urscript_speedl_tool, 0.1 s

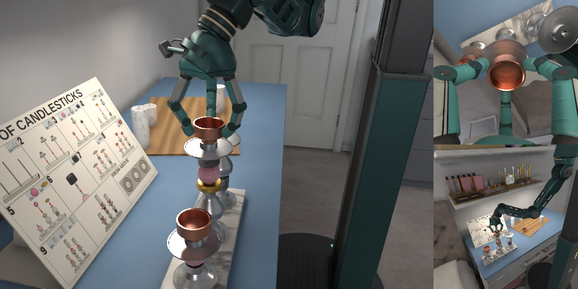R -12 255 591, 0 100 0, 90 -1 44, 57, tips 0 -37 152, 32 18 152, -31 18 152. Base. Camera 1285, 0 45 89, 100 -1 0

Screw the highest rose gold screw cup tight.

speedl(in_tool([0.005, -0.004, 0.000, 0.02, -0.07, 1.18]), a=5)
rq_move(188)
set_thumb([0.000, -0.031, 0.016])
set_index([0.084, 0.051, 0.027])
set_middle([-0.061, 0.029, 0.027])
set_base([0.000, 0.000, 0.00])
